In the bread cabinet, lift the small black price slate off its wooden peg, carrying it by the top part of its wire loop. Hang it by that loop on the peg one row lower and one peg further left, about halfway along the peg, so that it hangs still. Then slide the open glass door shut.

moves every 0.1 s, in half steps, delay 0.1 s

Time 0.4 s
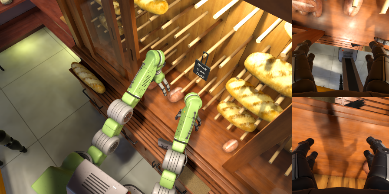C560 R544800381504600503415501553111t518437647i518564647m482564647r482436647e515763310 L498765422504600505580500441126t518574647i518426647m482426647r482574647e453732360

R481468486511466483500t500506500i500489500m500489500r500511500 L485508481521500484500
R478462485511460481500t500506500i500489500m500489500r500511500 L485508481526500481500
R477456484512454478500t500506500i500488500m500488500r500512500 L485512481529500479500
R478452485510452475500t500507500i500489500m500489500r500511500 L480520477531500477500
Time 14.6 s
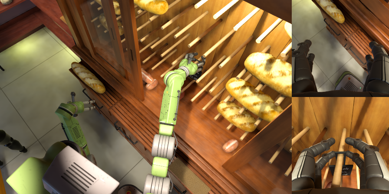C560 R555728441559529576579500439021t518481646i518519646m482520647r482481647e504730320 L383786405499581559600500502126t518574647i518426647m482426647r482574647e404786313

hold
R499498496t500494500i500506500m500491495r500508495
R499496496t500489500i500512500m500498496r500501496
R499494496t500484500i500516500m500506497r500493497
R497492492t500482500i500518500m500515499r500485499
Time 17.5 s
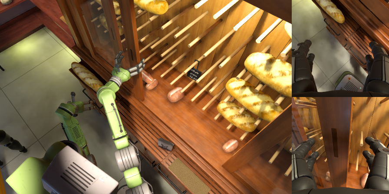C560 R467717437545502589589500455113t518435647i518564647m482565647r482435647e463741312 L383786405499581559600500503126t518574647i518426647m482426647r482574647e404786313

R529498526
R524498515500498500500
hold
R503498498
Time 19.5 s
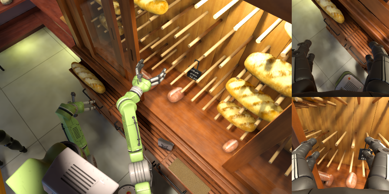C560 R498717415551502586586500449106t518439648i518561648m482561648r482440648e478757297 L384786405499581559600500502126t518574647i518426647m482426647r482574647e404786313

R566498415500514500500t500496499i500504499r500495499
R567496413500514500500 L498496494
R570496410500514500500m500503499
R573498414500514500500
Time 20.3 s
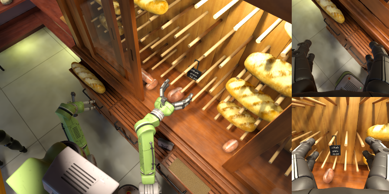C560 R526717382563502577577500437114t518435647i518565647m482565647r482436647e487767278 L384786405499581559600500502126t518574647i518426647m482426647r482574647e404786313

R568498414500514500500
R570498413500514500500
R571498415500512500500
R571498415500512500500
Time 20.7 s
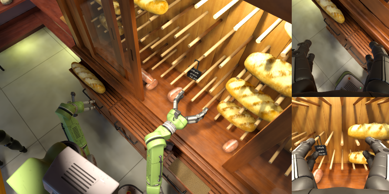C560 R541717364570502571571500430114t518435647i518565647m482565647r482436647e491772268 L383786405499581559600499502126t518574647i518426647m482426647r482574647e404785313

R569500416500514500500
R568500417501514502500
R569500416501512502500
R568498417500512500500
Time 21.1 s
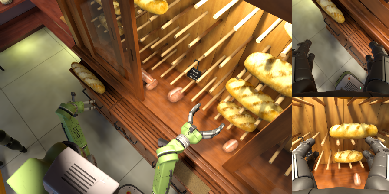C560 R556717346576502565565500424114t518435647i518565647m482565647r482436647e493774259 L384786405499581559600500502126t518574647i518426647m482426647r482574647e404785313

R566498418500512500500
R562498423500512500500
R550500441
R532500462
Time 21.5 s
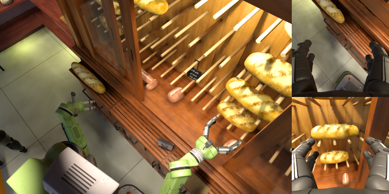C560 R570717330580502559559500420114t518435647i518565647m482565647r482436647e494776253 L384786405499581559600500502126t518574647i518426647m482426647r482574647e404785313

R522500476
R515498483500502500500
R507498488
hold
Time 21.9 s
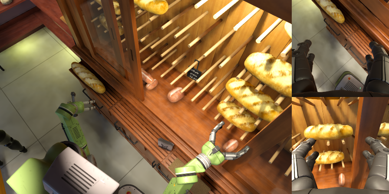C560 R575717325581502559559500419114t518435647i518565647m482565647r482436647e495776251 L384786405499581559600500502126t518574647i518426647m482426647r482574647e404785313

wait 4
R499500498
hold
R499498498
hold
hold
hold
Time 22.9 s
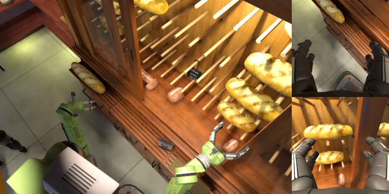C560 R575717325581502558559500419114t518435647i518565647m482565647r482436647e495776251 L384786405499581559600500502126t518574647i518426647m482426647r482574647e404785313

Re510512512 Le500498500
hold
hold
hold
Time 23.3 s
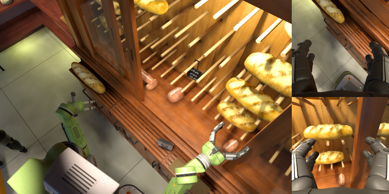C560 R575717325581502558558500419114t518435647i518565647m482565647r482436647e496778253 L384786405499581559600500502126t518574647i518426647m482426647r482574647e404785313

hold
hold
R490500485 L501494509508498502500t500498500i500502500m500502500r500498500
R479502471498502501500 L504488524518498502500t500492500i500508500m500508500r500492500
R465502451498504501500 L505484537527496504500t500488500i500512500m500512500r500488500
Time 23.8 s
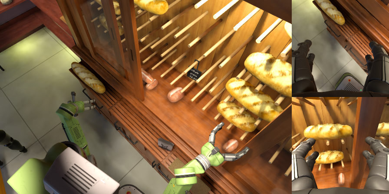C560 R573717323581502558558500419114t518435647i518565647m482565647r482436647e496778252 L384785407498578562600500503126t518573647i518427647m482427647r482573647e404786313

R460500435499506503500 L506482546534494504500t500489500i500511500m500511500r500489500
R468502423498510504500 L510478551538494504500t500491500i500511500m500511500r500489500
R486502413498514504500 L510476551538494504500t500494500i500504500m500504500r500496500
R508504411498518504500 L510478551538494504500t500496500i500504500m500504500r500496500
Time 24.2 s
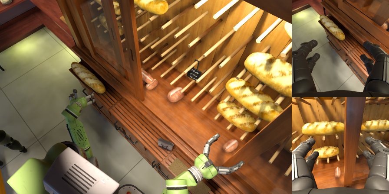C560 R566718309584505554554500416114t518435647i518565647m482565647r482436647e490780244 L385780418493561579600502508102t518559647i518441647m482441647r482559647e405792312

R522506414499520503500 L511478553539496505500i500501500m500501500r500499500
R530506415499522503500 L512480554538496506500t500497502i500515501m500515501r500485501
R533506416499524503500 L510478556538494506500t500502500i500501500m500501500r500499500
R503500493500502500500 L500500500500500500500t500499500i500501500m500501500r500499500
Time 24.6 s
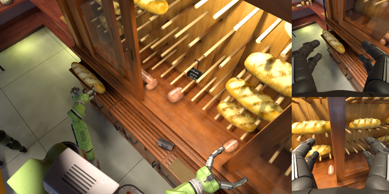C560 R568719298588506547548500412114t518435647i518565647m482565647r482436647e486781239 L387777426489546588599503511091t518555648i518448647m482448647r482552647e406796312

Lt500486499i500517499m500517499r500483499
Lt500471497i500539494m500539494r500461494
Lt500464494i500549488m500549488r500451488
Li500535490m500535490r500465490
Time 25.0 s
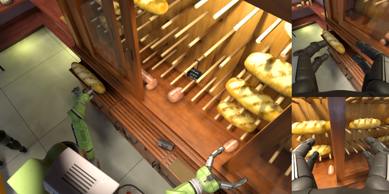C560 R568718297588506547547500412114t518435647i518565647m482565647r482436647e486781239 L387777426489546588599503511049t518537646i518471645m482471645r482529645e406796312

R501500497500500500500 Lt500488497i500515496m500515496r500485496
Lt500499500i500500502m500500502r500500502
Lt500502501i500495504
R501500497 Li500497502
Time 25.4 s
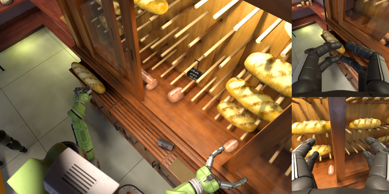C560 R568719298588506548548500412114t518435647i518565647m482565647r482436647e486781239 L387777426489546588599503511010t518519642i518493640m482492640r482508640e406796312

Lm500500501r500500501
Li500501499
Lt500508504i500480506m500480506r500520506
Lt500514504i500474506m500474506r500526506
Lt500518503i500471505m500471504r500529504
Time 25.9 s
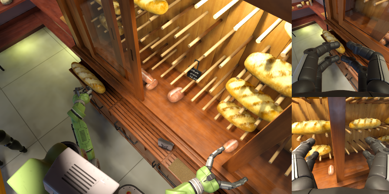C560 R568719298588506547547500412114t518435647i518565647m482565647r482436647e486781239 L387777426489546588599503511016t518522644i518489642m482489642r482511642e406796312

Lt500519501i500476501m500476501r500524501
Lt500518500i500479500m500479500r500521500
Lt500516500i500483500m500483500r500517500
hold
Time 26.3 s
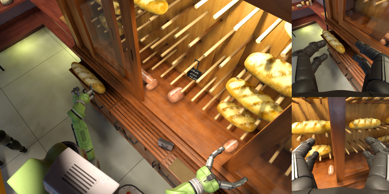C560 R568719298588506547547500412114t518435647i518565647m482565647r482436647e486781239 L387777426489546588599503511071t518544647i518457647m482457647r482543647e406796312

hold
Lt500501500
hold
Le502492489
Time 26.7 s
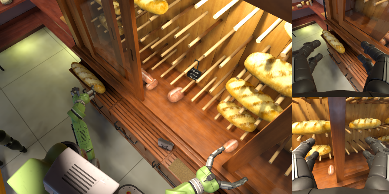C560 R568719298588506547547500412114t518435647i518565647m482565647r482436647e486781239 L387777426489546588599503511091t518554647i518447647m482447647r482553647e406796312

Le503484483
L502496503506500501500e503488486
L504494514513498501500e505498489
L505492530521496503500e502508496
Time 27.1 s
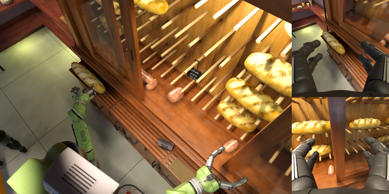C560 R568718298588506547547500412114t518435647i518565647m482565647r482436647e486781239 L387777427489543589599503511091t518554647i518447647m482447647r482553647e407794310

R499500498 L506488546531496503500
R500500500 L500500500500500500500
R500500500
hold
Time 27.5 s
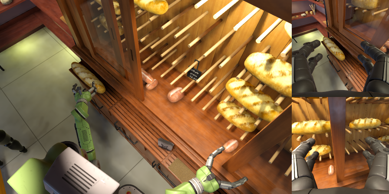C560 R568719298588506547547500412114t518435647i518565647m482565647r482436647e486781239 L387776430487538592599503512091t518554647i518447647m482447647r482553647e407795310

L499498496
hold
hold
R506488498500502500500 L502496506506500501500
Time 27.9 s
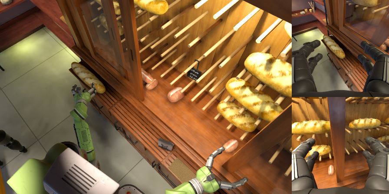C560 R568719297588506547547500412114t518435647i518565647m482565647r482436647e486781239 L387776430488538592599503512091t518554647i518447647m482447647r482553647e407795310

R515468497500508500500e530486531 L503494519513498501500
R524454496502512499500e549484552 L506490534523496502500e501504504
R527446497501512497500 L508486548531494503500e503514508
R528442496501512497500e558472562 L511484553537494505500e502510506
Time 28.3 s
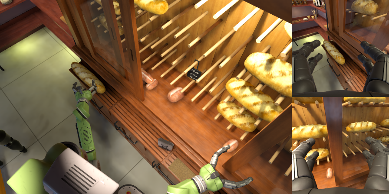C560 R573710297591505541541500409114t518435647i518565647m482565647r482436647e494777248 L388774438484523596599502515091t518554647i518447647m482447647r482553647e407797311

R527442497502514499500e538488540 L509482554538494506500e502518521
R526444495502514499500e553466559 L516482554539498505500e501512516
R523450495500512500500e536484541 L524482554538502504500e501516535
R514462496500508500500e534476537 L529486541528506503500e501512523
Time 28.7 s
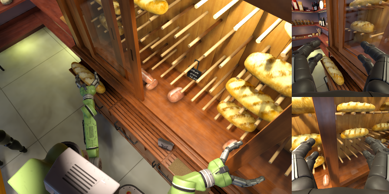C560 R578699296594503533533500406114t518435647i518565647m482565647r482436647e503771258 L391770449482499598598501518091t518554647i518447647m482447647r482553647e408799314

R505484497 L526492521516508502500
L522494507507508500500
L518494502507508500500
R497498492 L518494502507508500500
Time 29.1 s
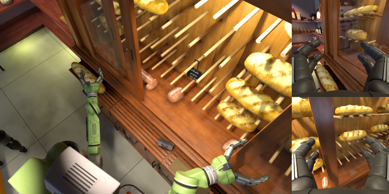C560 R580696296595504530530500405114t518435647i518565647m482565647r482436647e507768263 L398768454488487598599500512091t518554647i518447647m482447647r482553647e408800319

L520496506504508499500
L521498510504506499500
L523498509506508501500
L524498503503510501500
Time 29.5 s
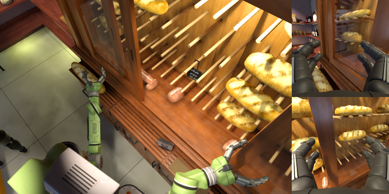C560 R579696296595504530531500405114t518435647i518565647m482565647r482436647e507768263 L402768456492483598600500508091t518554647i518447647m482447647r482553647e408800320

L523496499500512500500
L521494496500512500500
Re510510512 L522498493500514500500e500360488
L523498495499514503500
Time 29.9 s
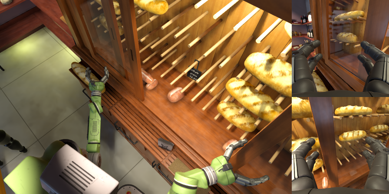C560 R579696296595504531531500405114t518435647i518565647m482565647r482436647e506768262 L407768457499482598600499501091t518554647i518447647m482447647r482553647e409782318

R503498501500500500500 L529494497499514503500
L528496498500512500500e501480502
R499500498 L529494497500516500500
L536490493500522500500e500498500
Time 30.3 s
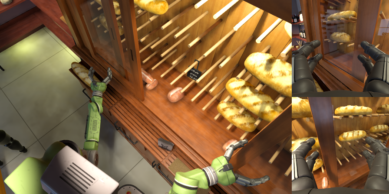C560 R580696296595504530531500405114t518435647i518565647m482565647r482436647e507768263 L413767456508483598600501492091t518554647i518447647m482447647r482553647e409773318

L541486490498524501500e499514498
L543488486496528501500e497510499
L546478479497534502500e497496502
L543482474495536503500e494498502
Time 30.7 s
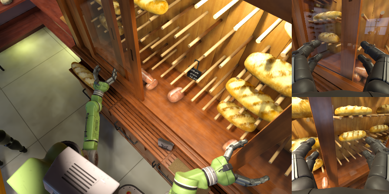C560 R579696296595504530530500405114t518435647i518565647m482565647r482436647e508769264 L423765454527485595596501473091t518554647i518447647m482447647r482553647e408773317

R499500498e491498489 L539478472495538503500e494500506
Re491496489 L534476468495538503500e492500510
L528474467493538504500e492500513
L527472465493538504500e492504520
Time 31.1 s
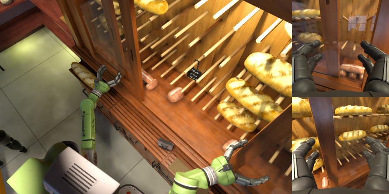C560 R580696296595504531531500405114t518435647i518565647m482565647r482436647e507768263 L432760448553489584585502447091t518554647i518447647m482447647r482553647e407772318

L527470465493538504500
L527470465496538505500
L527468465496538505500
L530470466495538503500
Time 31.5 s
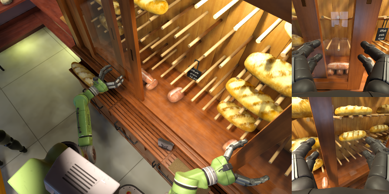C560 R580696296595504531531500405114t518435647i518565647m482565647r482436647e508768263 L440755439576496565565502424091t518554647i518447647m482447647r482553647e405770324

L530470469495538503500
L535472477496538505500
L543472486496538505500
L549480501495532503500
